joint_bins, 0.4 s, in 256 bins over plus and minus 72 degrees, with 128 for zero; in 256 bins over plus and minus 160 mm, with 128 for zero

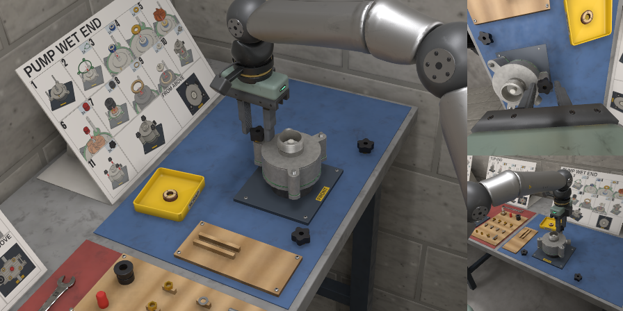R joints 46 35 35 74 -20 77 -97, 571 -246 978, 0 0 -100, 100 -8 0, 37. Torso joints 405. Camera 71 607 1714, 43 -65 -62, -87 -49 -8

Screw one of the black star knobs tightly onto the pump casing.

128 128 128 128 128 128 128 9 128
